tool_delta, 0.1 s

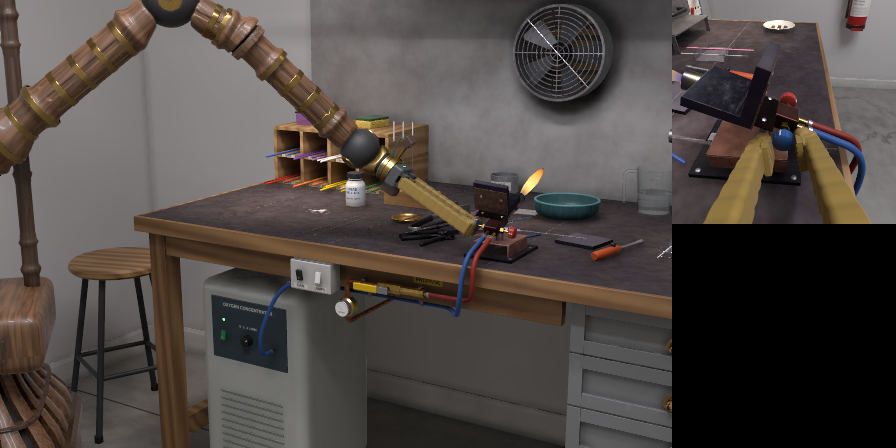R 295 493 2078, 76 49 -43, -42 -13 -90, 25. Camera 1363, 0 23 97, 100 1 0

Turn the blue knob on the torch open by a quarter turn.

R500501501493499484475
